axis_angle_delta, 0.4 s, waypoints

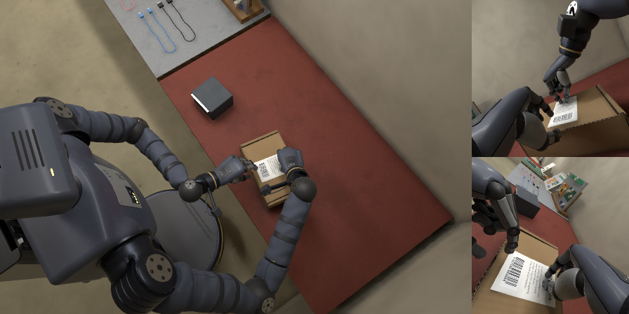R 547 -138 87, 9 16 -98, 45 88 18, 0, tips 15 40 124, 16 56 126, 6 44 74, -10 40 66, -21 39 60. L 441 -106 100, 57 -20 -80, -82 -4 -57, 13, tips 15 -27 125, 15 -67 125, 6 -44 74, -10 -40 66, -21 -39 59. Base. Camera 263 -318 1115, 16 27 -95, 80 -60 -4

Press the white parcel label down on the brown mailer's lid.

right position: 0.1 -0.1 -1.1; rotation: -0.56 0.78 0.27 0.4; gripper: 0.8; thumb: -0.4 -1.3 0.3; index: 0.0 0.0 0.0; middle: 0.0 0.0 0.0; ring: 0.0 0.0 0.0; little: 0.0 0.0 0.0
left position: 0.0 0.0 -0.1; rotation: 0.53 0.85 -0.01 0.6; thumb: 0.0 0.0 0.0; index: 0.0 0.0 0.0; middle: 0.0 0.1 0.0; ring: 0.0 0.0 -0.1; little: 0.0 0.0 0.0
base: 0.0 0.0 0.0
